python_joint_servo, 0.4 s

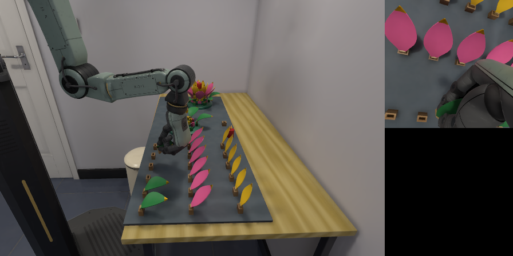R joints 54 3 99 -2 -111 10, 286 -246 92, -35 63 -69, 26 -64 -72, 0, tips 20 46 148, 31 62 150, 8 62 150, -13 50 68. Torso joints 760. Base. Camera -52 -815 509, 56 68 -47, 77 -64 0
arm.servo_j([0.937, 0.049, 1.720, -0.027, -1.941, 0.180])
arm.gripper.move(0.000)
arm.move_thumb(0.020, 0.046, 0.148)
arm.move_index(0.031, 0.062, 0.150)
arm.move_middle(0.008, 0.062, 0.150)
arm.move_ring(-0.013, 0.050, 0.068)
torso.move(0.760)
base.move(0.000, 0.000, 0.000)

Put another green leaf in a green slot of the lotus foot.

arm.servo_j([0.860, -0.010, 1.797, 0.092, -1.940, 0.776])
arm.move_thumb(0.021, 0.052, 0.146)
arm.move_index(0.030, 0.058, 0.149)
arm.move_middle(0.008, 0.059, 0.148)
arm.move_ring(-0.014, 0.052, 0.067)
